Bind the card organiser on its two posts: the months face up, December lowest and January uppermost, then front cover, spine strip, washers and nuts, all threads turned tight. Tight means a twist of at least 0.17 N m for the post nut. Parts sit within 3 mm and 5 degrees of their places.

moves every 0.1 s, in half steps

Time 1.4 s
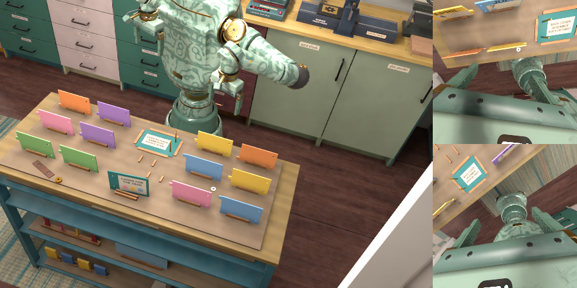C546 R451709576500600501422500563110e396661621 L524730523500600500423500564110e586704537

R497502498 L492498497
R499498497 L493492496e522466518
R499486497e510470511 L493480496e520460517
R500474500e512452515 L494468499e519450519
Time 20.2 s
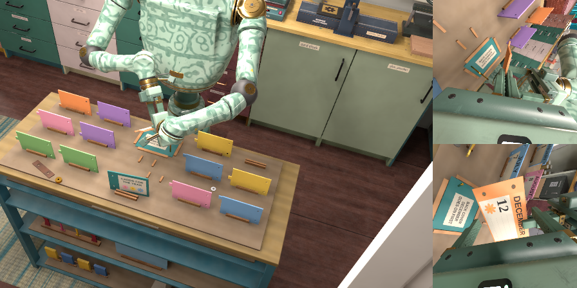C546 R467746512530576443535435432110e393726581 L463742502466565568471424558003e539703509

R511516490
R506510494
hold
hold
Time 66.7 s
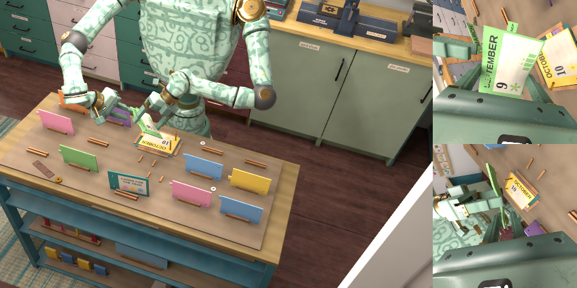C546 R439737511566566535442575468024e385702562 L452748510441576472568565534094e557711515

R458504521477474518540 L505514510510488492500
R454516535470468526540 L507522519517478485500
R450520542464462532540 L511532524524466477500
R445524546459456536540 L514540530531458472500
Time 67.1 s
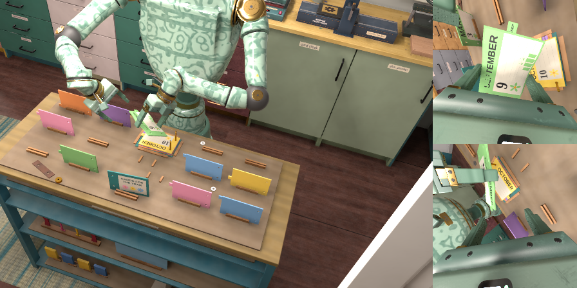C546 R428740519540587529442549435097e378701567 L455754514458587474566549557094e551712516

R444524548458454537528e464510550 L517546537536452468500
R447522543460456534500e469514554 L518548539537450467500
R451518538464458532500e473514554 L518548539536452466500
R459514531469466528500 L516544536533456469500
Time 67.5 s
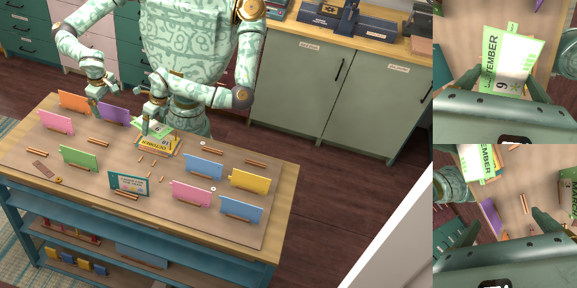C546 R417744528509599509460512409110e371704579 L458764523488599491547514587094e539714517

R469512523477474521500 L511540531528462475500
R482510514487484513500 L510532522519474484500
R493506507494492506500 L505522515514484490500
R498502503 L503514507
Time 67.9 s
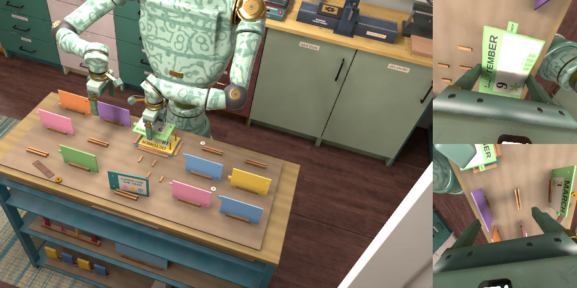C546 R413745531501600500470500405110e369706586 L460770527501600503532497595094e533715518

L502508501
R500502500500500500500
hold
hold
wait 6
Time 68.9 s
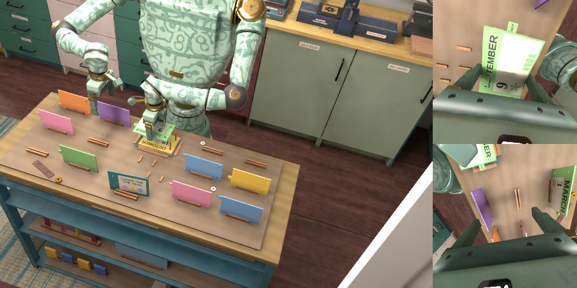C546 R413745531501600500470500405110e369706586 L460770527501600503532497595094e533715519

L507504500
L514506497
L520506494
L523506493
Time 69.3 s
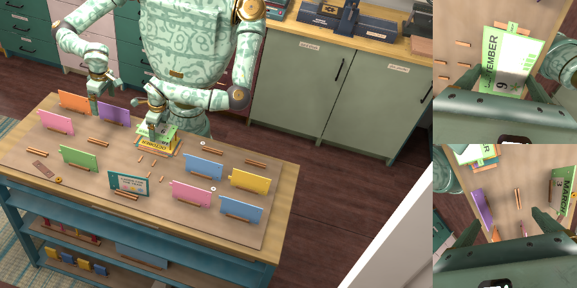C546 R413745531501600500470500405110e369706586 L464771526501600503532497595094e535715518

L517506496
L508508498498500499500
L503510499
L502514501
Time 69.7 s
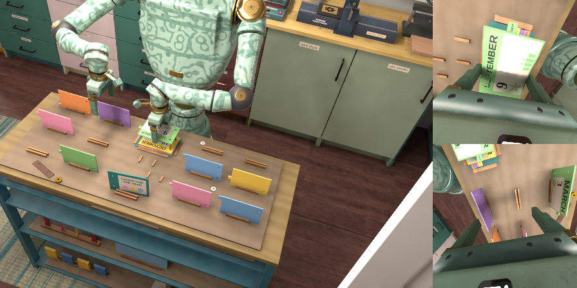C546 R413745531501600500470500405110e369706586 L465772525501600503532497595094e538716518

L502514501
L502510501
L500506500
hold
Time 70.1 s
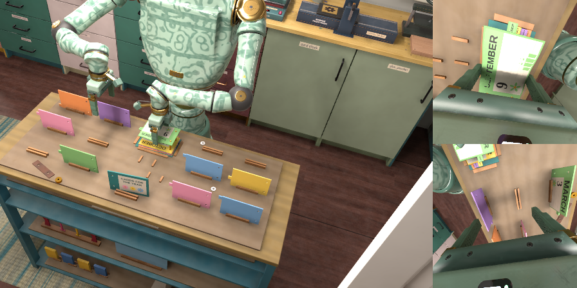C546 R413745531501600500470500405110e369706586 L465774525501600503532497595094e538716519

hold
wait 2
L500510500
L500518500
L501526503
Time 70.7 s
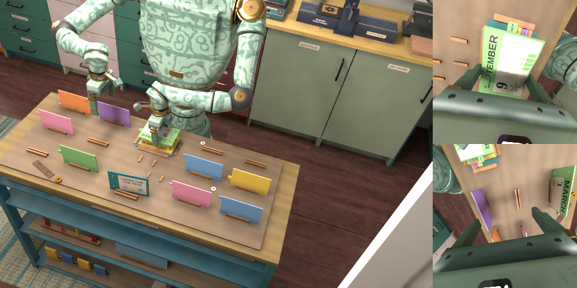C546 R413745531501600500470500405110e369706586 L465776525501600503532497595094e538717520

L502532501
L500534500
L500530500
L502520501
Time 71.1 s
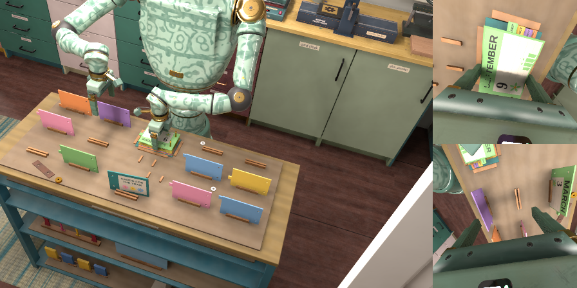C546 R413745531501600500470500405110e369706586 L465782526501600503532497595094e537720522

L502510501500500500516
hold
hold
hold
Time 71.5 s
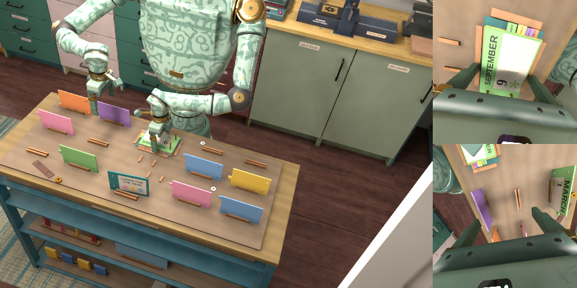C546 R413745531501600500470500405110e369706586 L465783526501600503532497595110e537720522

L500502500
hold
L500500500
L500490500
L500476500
L500454500
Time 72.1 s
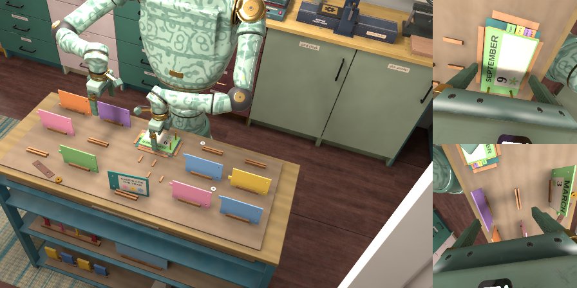C546 R413745531501600500470500405110e369706586 L465780526501600503532497595110e538719521

L500434500
L501418498
L503412492e500454462
L511428471e510458469
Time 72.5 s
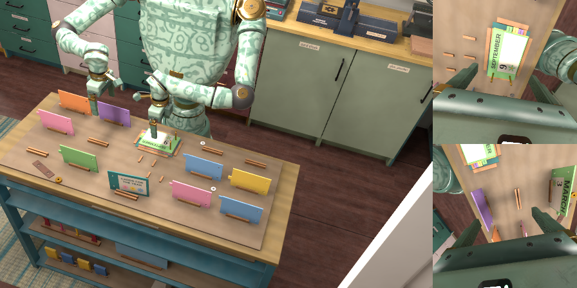C546 R413745531501600500470500405110e369706586 L466761524501600502532498595110e538711515

L522456445500500500500
L534478420
L542496399500500500460
L549502380499500502460
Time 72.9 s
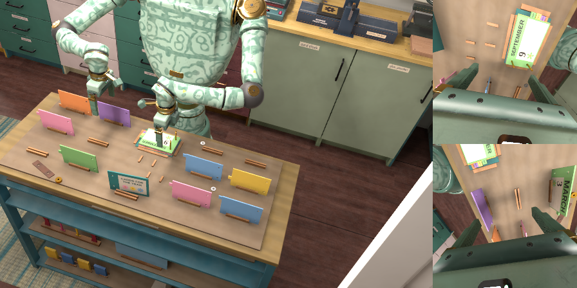C546 R413745531501600500469500405110e369706586 L474757505501600503532497595092e545706511

L554502369497498501460
L557500363497498501460
L558500366497500501468
L553502377
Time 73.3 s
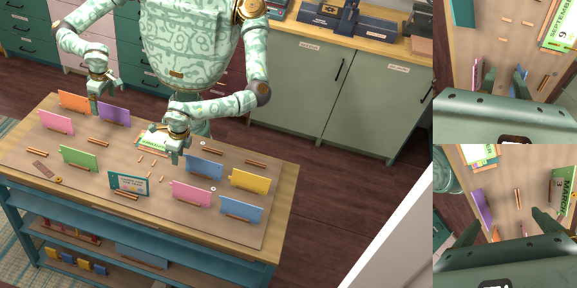C546 R413745531501600500469500405110e369706586 L485757478500600502531498595036e550702509

L544502391496500500500
L535502413
L526502436
L514502462497498501500
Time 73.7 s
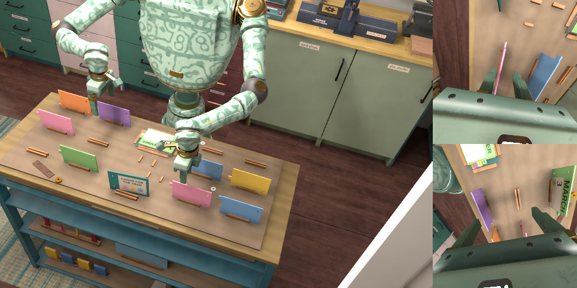C546 R413745531500600500470500405110e369706586 L493757458500600501531499595036e547699507

L505502484
L500502496497500501500
hold
hold
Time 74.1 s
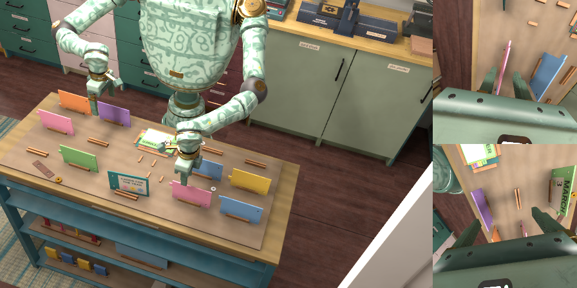C546 R413745531501600500470500405110e369706586 L493757456500600500531500595036e546698507

L500514500
L497526501
L494538499
L494544499500502500500
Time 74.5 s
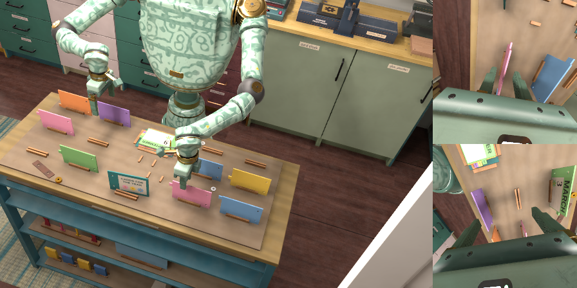C546 R413745531500600500470500405110e369706586 L493763456500600500531500595036e544700508

L496538500
L498526499500500500464
L500514500
hold
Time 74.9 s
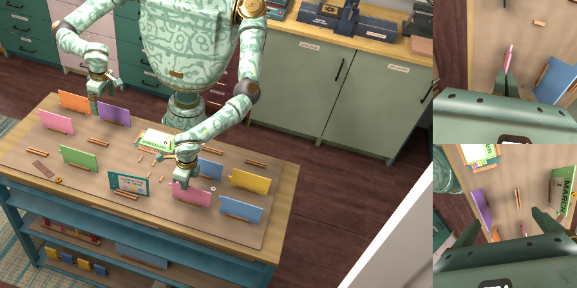C546 R413745531501600500470500405110e369706586 L492767456500600500532500595003e541702509

hold
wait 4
L500500500
R504502500497500501500 L500492500
R511500497493500503500 L500478500
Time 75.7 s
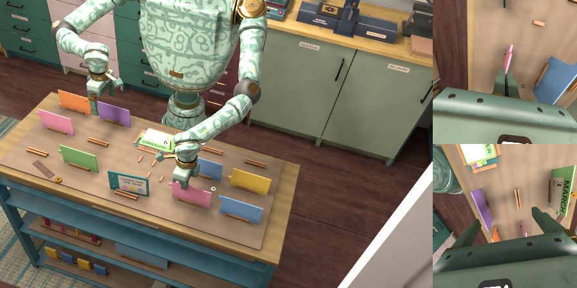C546 R413745531500600499470499405110e369706586 L492766456500600500532500595003e542701508

R530498490481500507500 L500452500
R551496482470500510500 L499426502
R573492477458500514500e540536478 L496412510504498500500
R589488471450496516500e557546472 L491412518509492501500
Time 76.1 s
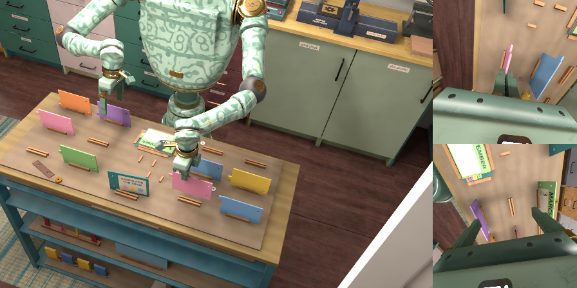C546 R423744527493597478470477407110e374711583 L492752457500600501531499595003e545696506

R603484467447484514500e567550471 L478426536521484501500
R607482468449472510500 L465450556531476503500
R608484471456458506500 L453478575543466503500
R603486475467444503500 L442498589550460503500
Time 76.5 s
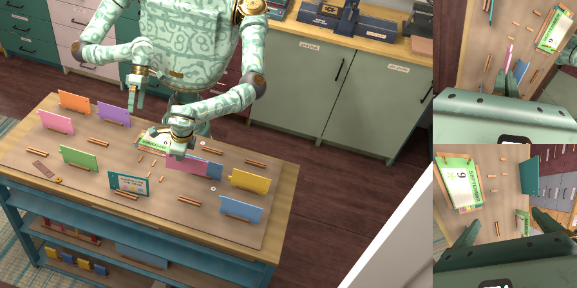C546 R447740520494582443491442419110e387721578 L485740468496598521514479597003e543691504

R586492483481438500500 L437508597556454504500
R568496488493436500500 L432510601558452505500
R543504491498444499500 L435508596555456506500
R524512491501456498500 L442508586551460506500
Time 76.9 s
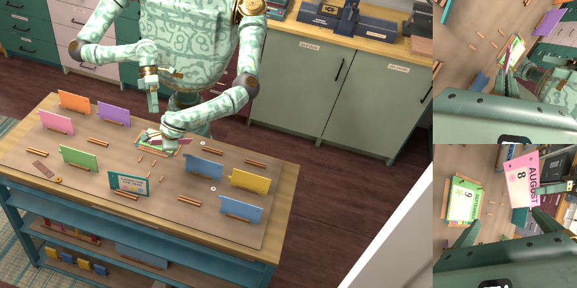C546 R462738517521576439525435428110e385716574 L472741489480581555485443580003e539694505

R515522488501470498500 L448506571543464503500
R511528483500484500500 L459504555534472502500
R508526484 L476504535522484502500
R506520487 L490504515511492502500
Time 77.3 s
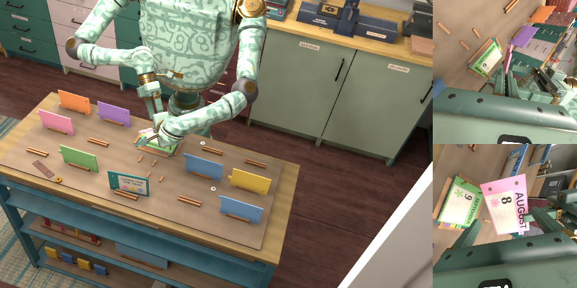C546 R465743514530576443535436432110e384714574 L463742501467566568471424559003e539701508

hold
R500506500 L499502502
hold
R500502500
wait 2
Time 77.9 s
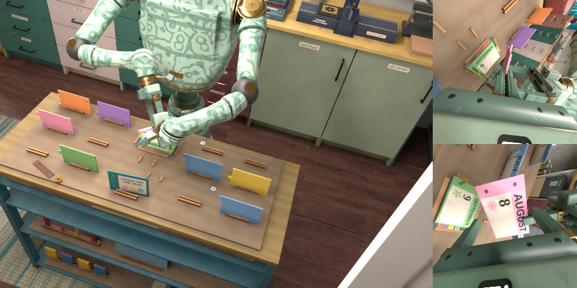C546 R465744513530576443535436432110e384715574 L463742501465564568471423557003e539701508

hold
R505506496
R511512490501500498500
R516516486
R516518486503498499500
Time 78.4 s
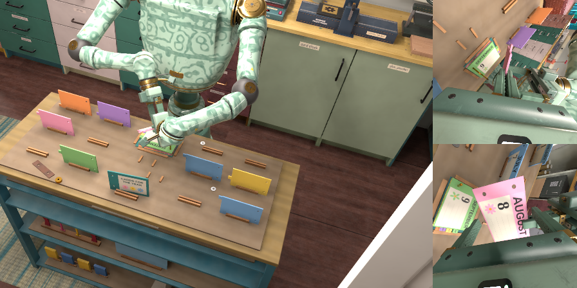C546 R467746511530577443535436432110e386716573 L463742501466564568471423557003e539701508

R509516489
R506510494
hold
hold
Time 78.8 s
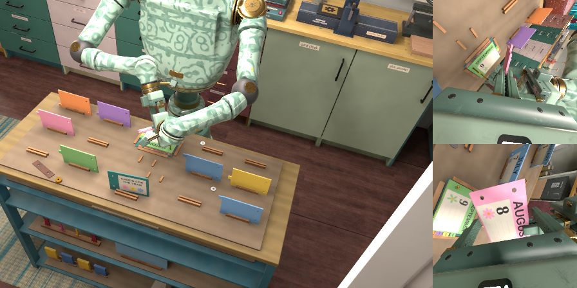C546 R469748509531577444535436431110e388716571 L463742501465564568471423557003e539701508

R499502502500500500484
hold
R500502500
hold
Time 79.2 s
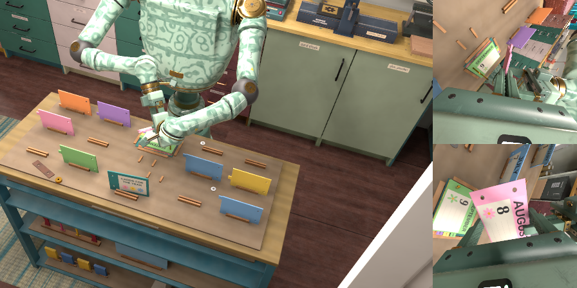C546 R469748509531577444535436431095e388716572 L463742501466564568471423557003e539701508

hold
hold
hold
hold
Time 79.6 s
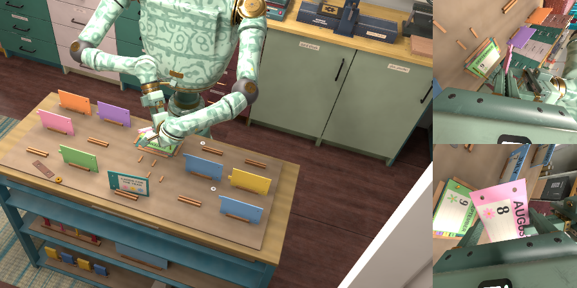C546 R469748509531577444535436431095e388716572 L463742501465564568471423557003e539701508

L499502502500500500521
hold
hold
hold
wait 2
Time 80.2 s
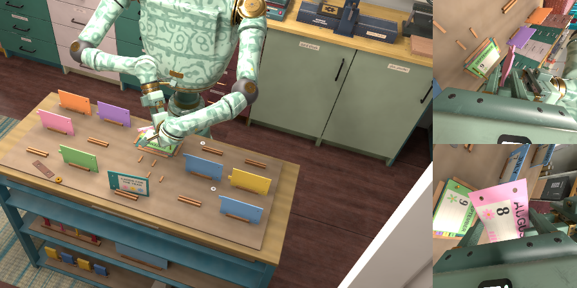C546 R469748509531577444535436431094e388716571 L463742502466564568471423557024e539701508

L506492490
L511480479
L516472470
R499504502500502500500 L517470468
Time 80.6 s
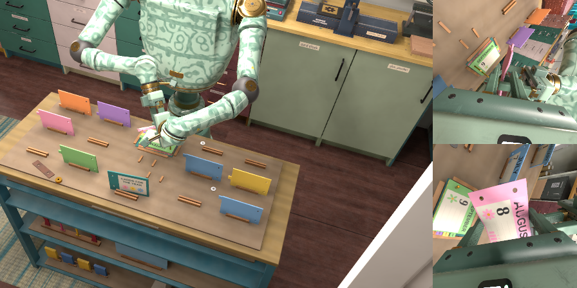C546 R469748509531577444535436431094e388716571 L465738497466564568471423557024e539698507

R497508505504506500500 L512478477
R496514510512512500500 L505490489
R494522517522524502500 L502498497
R490532527533536504500 L502502501
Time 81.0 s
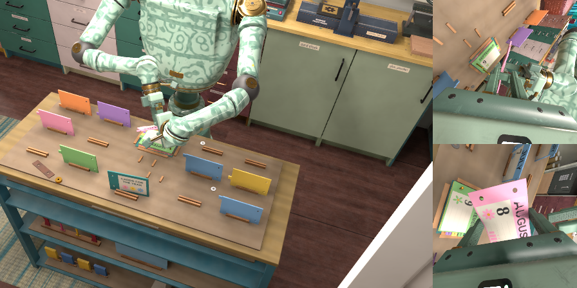C546 R468750511527581447530441425094e390717571 L467735494466564568471423557024e539695506

R487540532540544504500 L505506503499496497500
R486546538545548504500 L509510508497490493500
R488548542546550505500 L517516515496484488500
R489548540546550505500 L524522522496478483500
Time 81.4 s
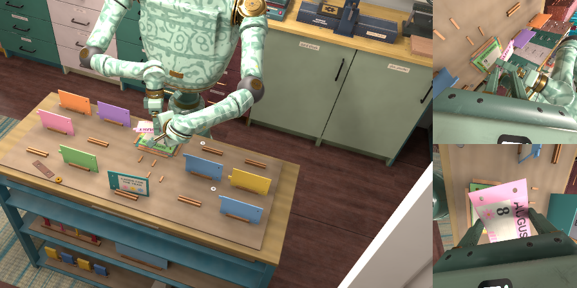C546 R464760519508596473497473404094e398720568 L469737496464567565463426556024e545697506

R492546535542544505500 L531526526495472478500
R493540531535536505500 L536530529494466472500
R493530522524524503500 L539532532492464471500
R497520512513514501500 L541532533494464472500
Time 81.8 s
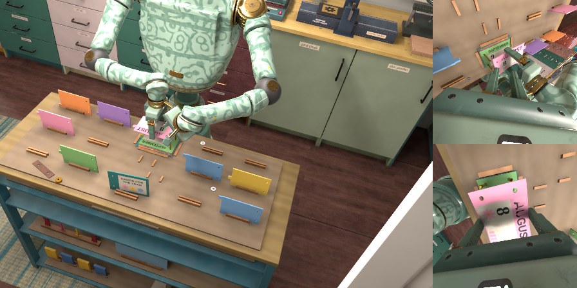C546 R463769526500600498471498404094e402720566 L476743502464578552437439548024e560698509

R500512504 L538530530495466474500
R499508502 L534528528494470475500
L528524522494476480500
L520518517498482485500
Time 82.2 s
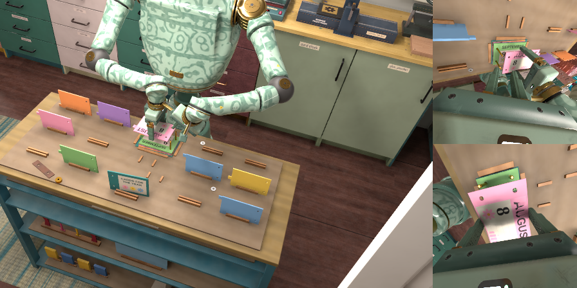C546 R463770526500600500469500405094e403721566 L483748507467585541419453534024e570697511

L513510510498488492500
hold
L502504501501500498500
L499502502501500498500
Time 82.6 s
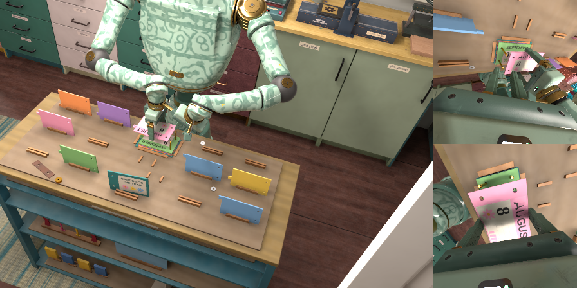C546 R463770526500600500469500405094e403721566 L485750509469588537414457529024e571697512

hold
hold
hold
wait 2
R506504499
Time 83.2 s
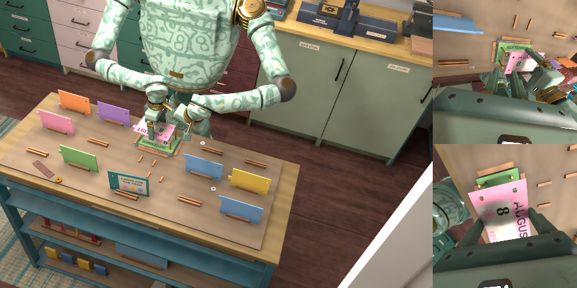C546 R463770526500600500469500405094e403721566 L485750509470588537414458528024e571697512

R514504497
R519504496
R519506493
R513506494
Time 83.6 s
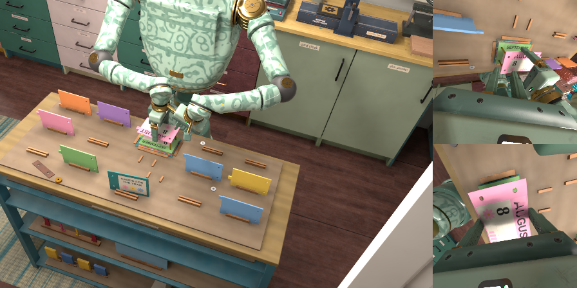C546 R467771525500600500469500405094e406721565 L485750509470588537414458528024e571697512

R506506499
R503510499501498498500
R502512501
R500512500500500500500
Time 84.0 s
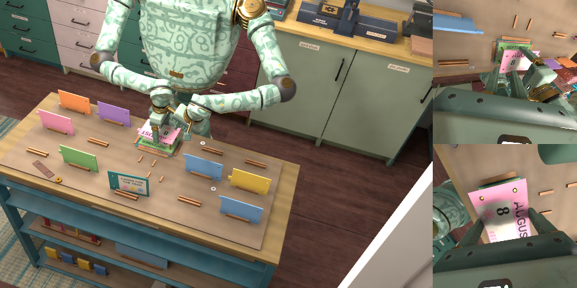C546 R467773525501600501470501405094e407721565 L485750509470588537414458528024e571697512

R500512500
hold
hold
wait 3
R499508502 L504504498497506501512
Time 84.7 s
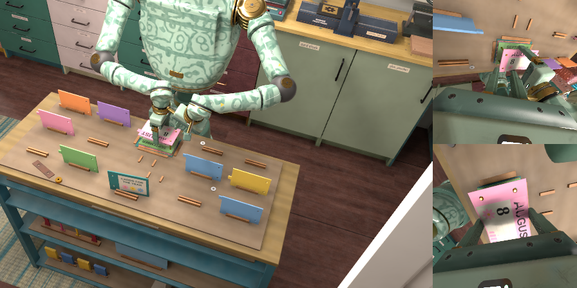C546 R467773525501600501469501405094e407722565 L485750509470588537414458528024e571697512

R499516502 L508504495494514501500
R500526500 L511506490490524501500e494502499
R502532501 L517508485487536501500
R500532500 L522510480483546501500
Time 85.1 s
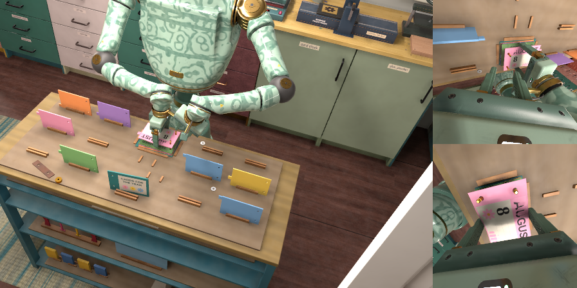C546 R467778525501600501469501405094e408723566 L488751507475590536421460546036e570697511

R500526500500500500516 L528512475478556501500
R501518503 L530514471477564500500
L531514470474568500500
R500504500 L533514466473570502500
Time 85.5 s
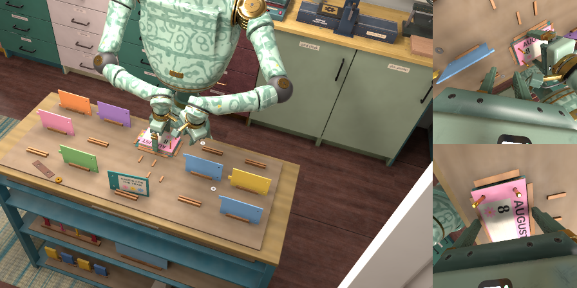C546 R467782525501600501469501405110e409724568 L494753500490596528453471583036e568697510

L533514466473570502500
L530514467474568500500
R500498500 L526512469477564500500
R500488500 L522510472478556501500
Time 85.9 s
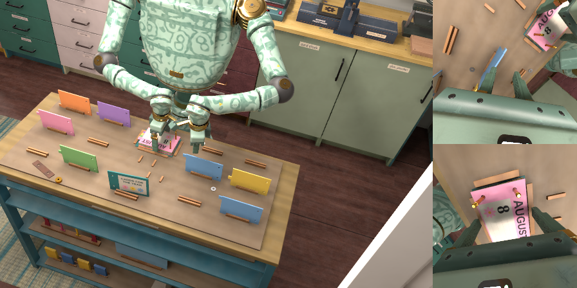C546 R467782525501600501469501405110e409724567 L501756493499599512501488599036e570698512

R500474500 L519508477483548501500
R500454500 L515508483486536500500
R499444502 L510506487490524501500
R500444500 L504504493494512501500
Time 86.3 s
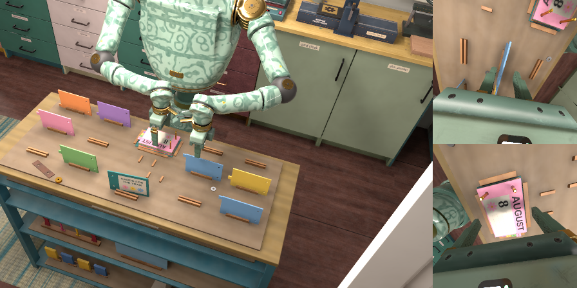C546 R467774525501600501469501405110e407721565 L504757489500600501528499596036e572699513

R500454500
R500472500
R500490500
hold
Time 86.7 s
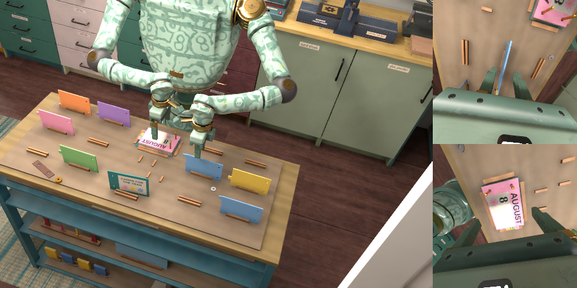C546 R467765525501600501469501405110e406718562 L504757488500600500531500595036e573699513

hold
L499514502e495510504
L497526501
L494538501
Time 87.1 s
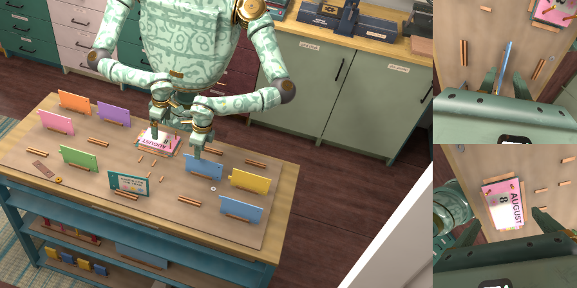C546 R467765525501600501469501405110e406718562 L504760488500600500531500595036e572701514

L494544501500502500500
L499538502
L500524500498500499464
L500512500
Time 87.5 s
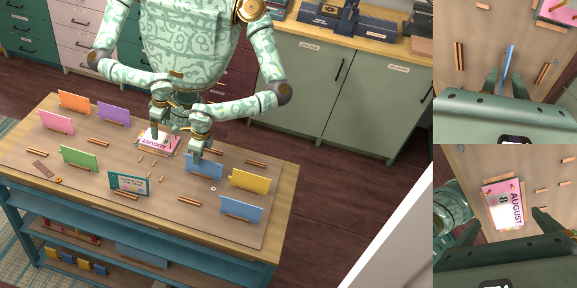C546 R467765525501600501469501405110e406718562 L503767488500600500531500595016e570705516

L499506502500500500500
hold
hold
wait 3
L500502500
